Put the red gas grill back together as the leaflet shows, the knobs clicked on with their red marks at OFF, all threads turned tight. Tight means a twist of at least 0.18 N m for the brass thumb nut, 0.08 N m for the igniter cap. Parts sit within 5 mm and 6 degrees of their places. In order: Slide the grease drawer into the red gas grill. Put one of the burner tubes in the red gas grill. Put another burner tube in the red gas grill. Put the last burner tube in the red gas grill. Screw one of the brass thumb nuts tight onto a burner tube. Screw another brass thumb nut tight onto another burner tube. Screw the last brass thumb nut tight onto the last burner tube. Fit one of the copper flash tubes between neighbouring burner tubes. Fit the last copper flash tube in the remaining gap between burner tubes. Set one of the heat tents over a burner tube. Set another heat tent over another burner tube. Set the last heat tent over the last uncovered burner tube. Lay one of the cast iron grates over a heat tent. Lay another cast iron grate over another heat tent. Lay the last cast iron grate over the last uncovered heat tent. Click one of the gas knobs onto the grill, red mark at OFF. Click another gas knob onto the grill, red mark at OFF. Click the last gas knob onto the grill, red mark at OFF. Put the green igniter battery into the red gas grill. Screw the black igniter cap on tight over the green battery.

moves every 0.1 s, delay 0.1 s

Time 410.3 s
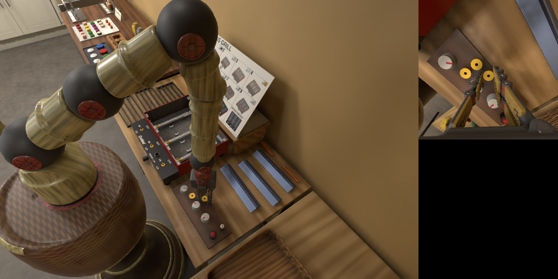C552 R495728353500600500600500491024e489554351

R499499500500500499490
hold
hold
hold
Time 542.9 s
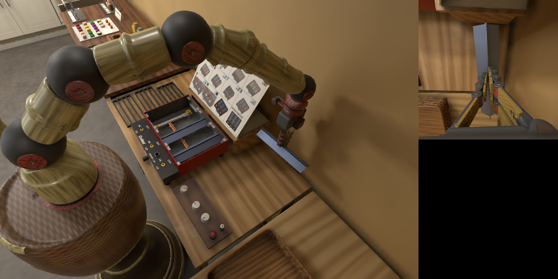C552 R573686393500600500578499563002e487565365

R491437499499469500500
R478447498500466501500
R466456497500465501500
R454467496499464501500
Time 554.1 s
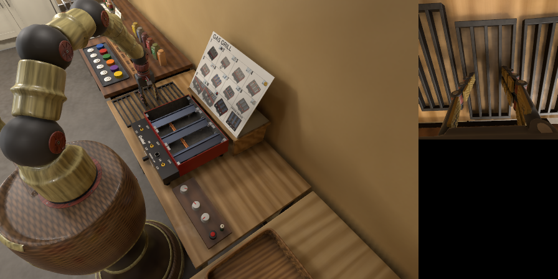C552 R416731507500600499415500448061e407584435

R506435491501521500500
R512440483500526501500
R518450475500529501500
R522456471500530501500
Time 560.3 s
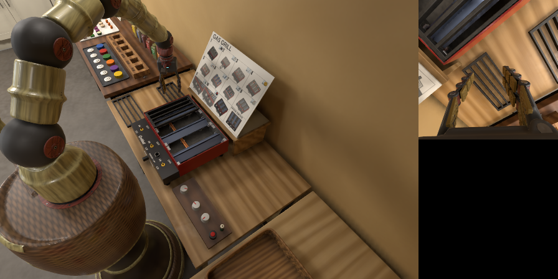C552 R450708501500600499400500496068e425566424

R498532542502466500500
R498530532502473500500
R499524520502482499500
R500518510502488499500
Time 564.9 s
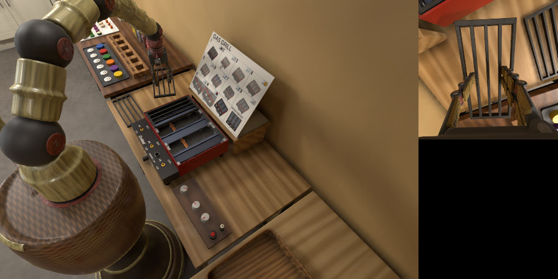C552 R438702511500600501401500486061e418567428

R508476445499523501500
R512480445499523500500
R515482446499523500500
R520483446499523500500
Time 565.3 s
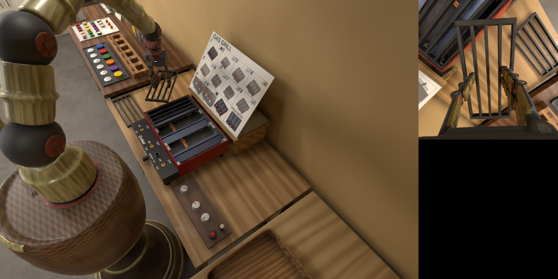C552 R441693490500600501402500518061e419551415

R523484447500523500500
R526486446500523500500
R527487447500522500500
R528491447499522500500
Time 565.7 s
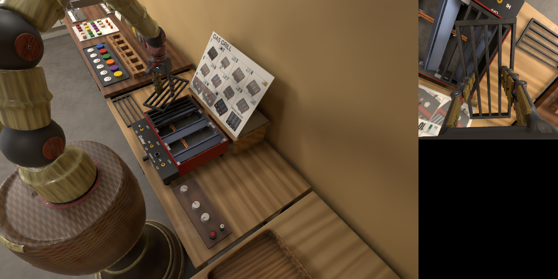C552 R450688470500600501412500548061e423540403

R528494447499521500500
R527501446499520500500
R527506448500518500500
R523513453499515500500
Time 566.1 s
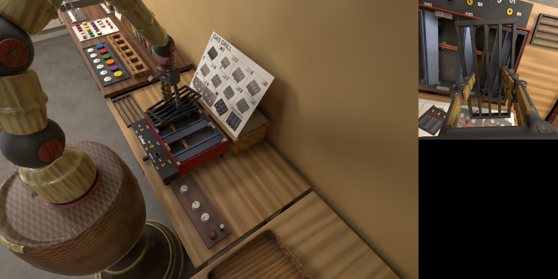C552 R461687449500600501431499572061e428535392

R518517461499512500500
R511517472499509499500
R506515481500506499500
R503507490
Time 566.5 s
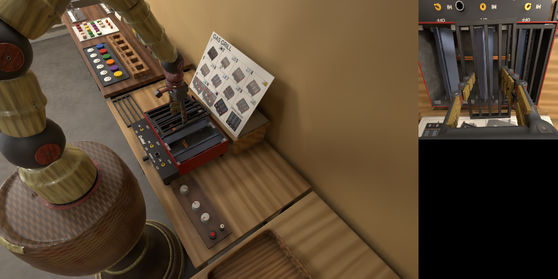C552 R468694434500600500445500584061e434536388

hold
R500496498500500500500
hold
hold
hold
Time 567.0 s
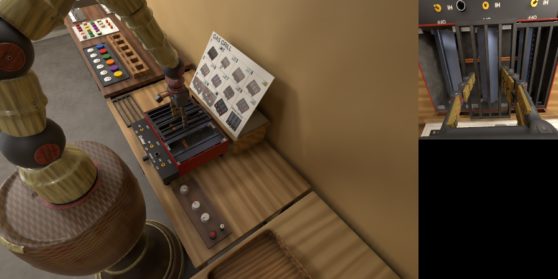C552 R469697432500600500447500585061e435538388

R501502499
R501507500
R501508500
R501504500
hold
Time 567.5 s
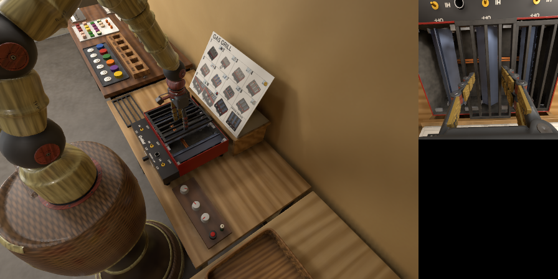C552 R469700432500600500447500585061e437540390

R500497498
hold
hold
R499497499
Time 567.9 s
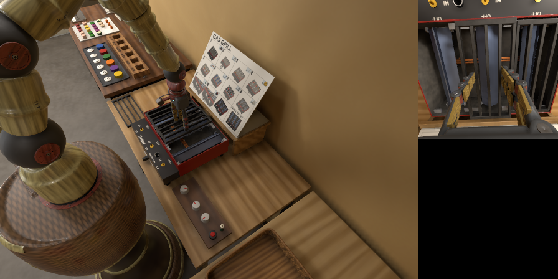C552 R469701432500600500447500585061e437541390

R499499499
R499504499
R500508498
R500507498
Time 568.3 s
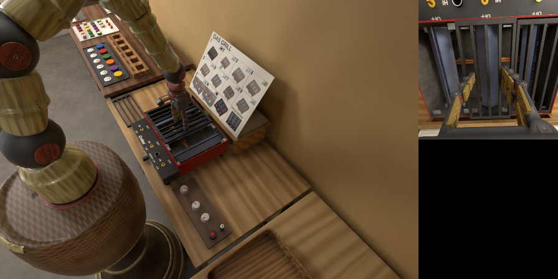C552 R469703432500600500447500585061e437542391

R500503498
R500498499
hold
hold
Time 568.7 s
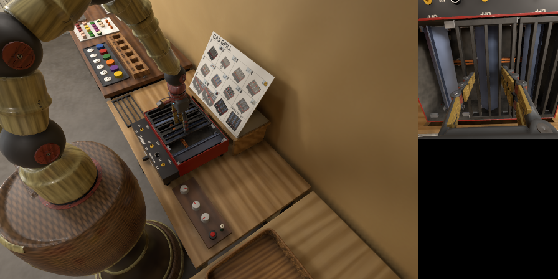C552 R469705432500600500447500585061e438544392

R500501498501500500510
R500501498501500500507
hold
hold
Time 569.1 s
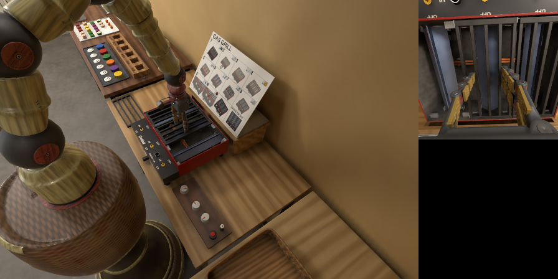C552 R469706432500600500447500585063e439544392

hold
hold
hold
R499498499
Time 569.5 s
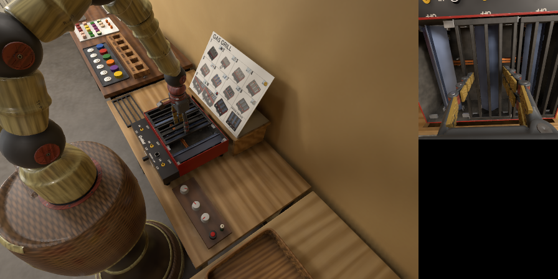C552 R469706432500600500447500585068e439544392

hold
hold
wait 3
R500487498
R499476499
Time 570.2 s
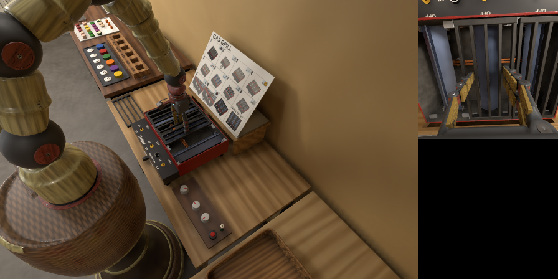C552 R469706432500600500447500585068e439544392

R494469503500496500500
R485471509500492500500
R471478521500486500500
R457486531500480500500
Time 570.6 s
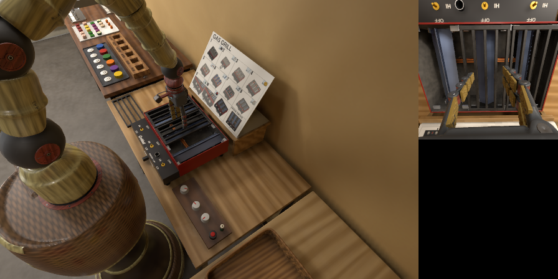C552 R466696434500600501443500582068e434537389

R446497539499474500500
R441503543500470500500
R439509543500467501500
R439511542501465501500
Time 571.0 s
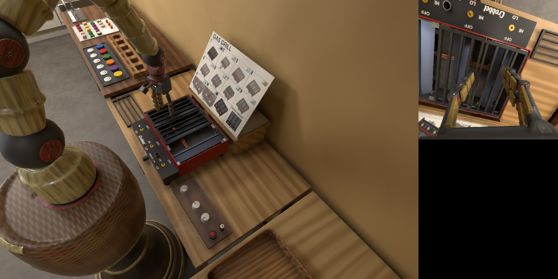C552 R447694448501600500419501559068e422537395

R440514541501463501500
R440516542501463501500
R441518542500463501500
R441521542501464501500
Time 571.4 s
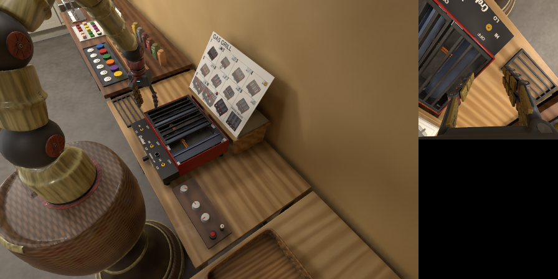C552 R423700465501600500401501514068e410543407

R443525541501466501500
R445529539501469501500
R453533532501473501500
R464535525501478501500
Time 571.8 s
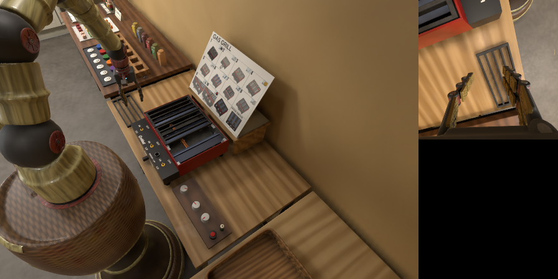C552 R400710482501600499405500468068e397555419

R478533515501485501500
R489526507502491501500
R497515501502495501500
hold
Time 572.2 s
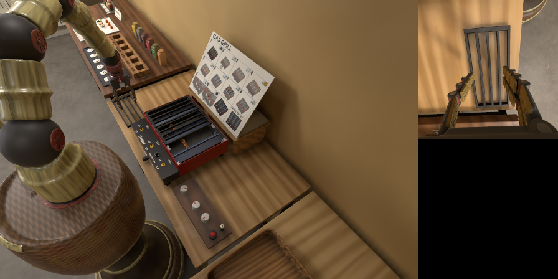C552 R389723489500600499415500447068e391568427

hold
hold
hold
hold
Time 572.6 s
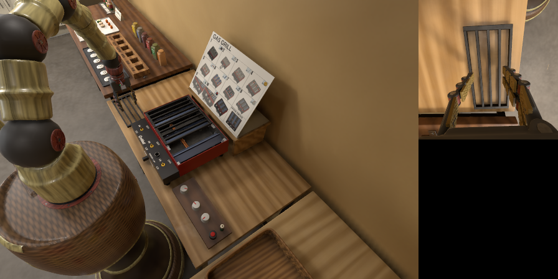C552 R389724489500600500416500445068e391569427

hold
R500498499
R500498499
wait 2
R498501498
R496504497
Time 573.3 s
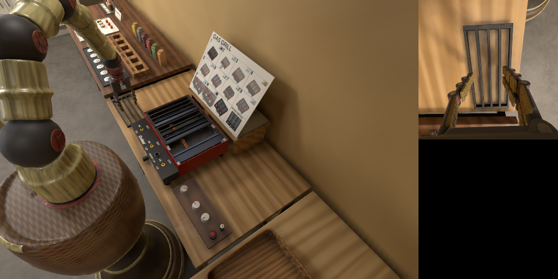C552 R389725489500600500416500445068e391569428

R497506497
R499506498
R500509498
R500512498
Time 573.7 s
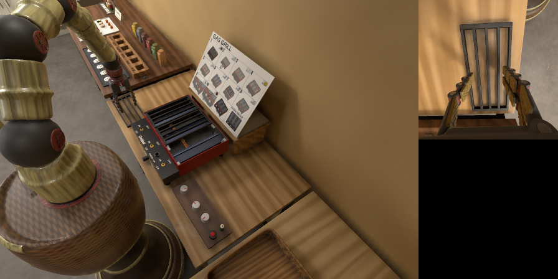C552 R388727489500600500416500445068e391571428

R500512498
R500509499
R500505499
R500503499500500500483
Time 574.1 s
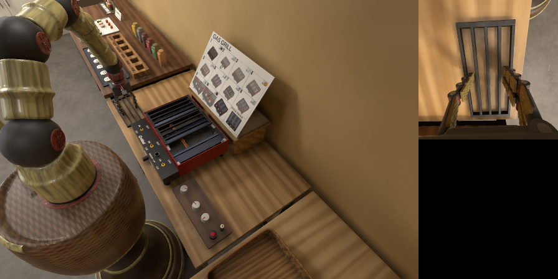C552 R388732489500600500416500445068e391575430

hold
hold
hold
R500498498
